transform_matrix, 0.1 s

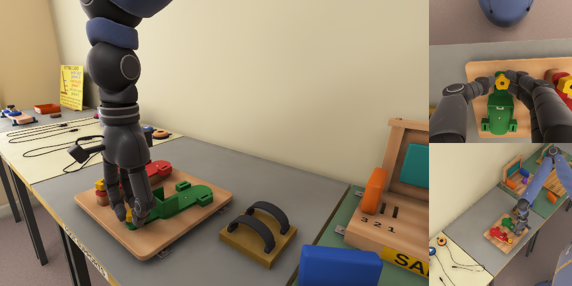R 507 -262 836, -1 0 -100, 43 90 0, 19, tips 0 -21 175, 15 18 177, -15 24 178. Camera 204 -547 1112, 88 34 -34, 36 -93 0
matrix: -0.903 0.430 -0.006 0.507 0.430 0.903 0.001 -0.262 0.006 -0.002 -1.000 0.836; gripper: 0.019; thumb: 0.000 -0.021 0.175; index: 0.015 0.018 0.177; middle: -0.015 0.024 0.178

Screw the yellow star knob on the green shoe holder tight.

matrix: -0.896 0.445 -0.005 0.508 0.445 0.896 -0.001 -0.263 0.004 -0.003 -1.000 0.838; gripper: 0.006; thumb: 0.000 -0.018 0.174; index: 0.015 0.016 0.176; middle: -0.015 0.021 0.177
